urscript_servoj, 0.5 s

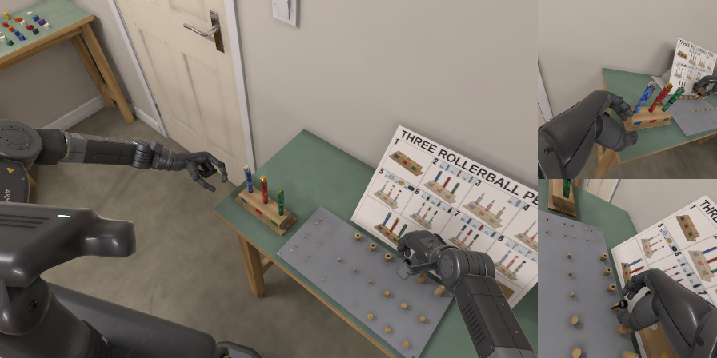R joints 93 88 -102 101 96 -39 -14, 447 -446 54, 0 0 -100, 92 39 0, 30, tips 15 24 125, 23 70 125, 6 69 126, -10 40 66, -21 39 59. L joints 108 34 -143 82 36 35 121, 535 90 82, -34 -74 -57, -91 42 0, 29, tips 15 -25 125, 24 -69 126, 6 -69 126, -10 -40 66, -21 -39 59. Torso joints 244. Base. Camera 17 -259 868, 57 21 -79, 29 -96 -5
servoj([1.6161, 1.5322, -1.7852, 1.7646, 1.6746, -0.6871, -0.2499]) # right
rq_move(175) # right
set_thumb([0.015, 0.024, 0.125]) # right
set_index([0.023, 0.070, 0.125]) # right
set_middle([0.006, 0.069, 0.126]) # right
set_ring([-0.010, 0.040, 0.066]) # right
set_little([-0.021, 0.039, 0.059]) # right
servoj([1.8844, 0.6009, -2.5011, 1.4303, 0.6243, 0.6062, 2.1113]) # left
rq_move(177) # left
set_thumb([0.015, -0.025, 0.125]) # left
set_index([0.024, -0.069, 0.126]) # left
set_middle([0.006, -0.069, 0.126]) # left
set_ring([-0.010, -0.040, 0.066]) # left
set_little([-0.021, -0.039, 0.059]) # left
set_torso([0.244])
set_base([0.000, 0.000, 0.0000])

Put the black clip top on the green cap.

servoj([1.6159, 1.5346, -1.7849, 1.7691, 1.6718, -0.6871, -0.2469]) # right
rq_move(205) # right
set_thumb([0.015, 0.030, 0.125]) # right
set_index([0.023, 0.066, 0.125]) # right
set_middle([0.006, 0.063, 0.126]) # right
set_little([-0.021, 0.040, 0.059]) # right
rq_move(175) # left
set_index([0.023, -0.069, 0.126]) # left
set_ring([-0.010, -0.041, 0.066]) # left
set_little([-0.021, -0.040, 0.059]) # left
set_base([0.000, 0.000, -0.0001])
